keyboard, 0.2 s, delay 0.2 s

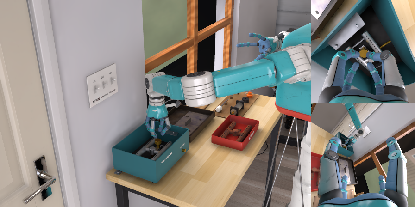R 386 475 1515, -88 7 -46, -47 -9 88, 126, tips 0 -73 123, 72 0 123, 0 72 123, -72 0 123. L -17 715 1261, 0 100 0, 91 0 -42, 29, tips 0 19 121, 20 0 122, 0 -23 123, -23 0 123. Base. Camera 824, -2 42 91, 100 4 0

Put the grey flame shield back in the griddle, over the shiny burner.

L> d24 r3 w40 q6 x20 thumb 0 -10 -4 index -14 0 -7 middle 0 14 -7 ring 13 0 -6
